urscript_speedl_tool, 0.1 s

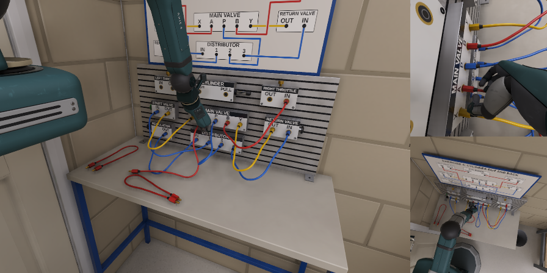R -15 295 835, -13 52 84, 59 72 -36, 12, tips 18 29 107, 17 69 108, 6 44 78. Camera 466, 1 39 92, 100 -2 0

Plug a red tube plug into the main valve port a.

speedl(in_tool([-0.011, -0.039, -0.068, 0.00, 0.00, 0.00]), a=5)
rq_move(226)
set_thumb([0.000, 0.000, 0.000])
set_index([0.001, -0.017, 0.001])
set_middle([0.001, -0.001, 0.015])
